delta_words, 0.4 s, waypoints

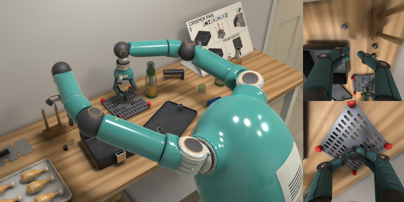R -141 991 1292, -1 100 -1, -99 -1 14, 15, tips 0 -16 144, 12 14 145, -12 18 146. L -346 948 1069, 0 100 -1, -48 0 88, 18, tips 0 18 146, 12 -17 146, -12 -17 146. Base. Camera 1068, -1 63 78, 100 2 0

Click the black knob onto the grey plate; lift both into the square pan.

R right 1 down 11 near 3 close 15t500532481i500475487m500469484 L right 0 close 1t500500500i500500500 B500500500
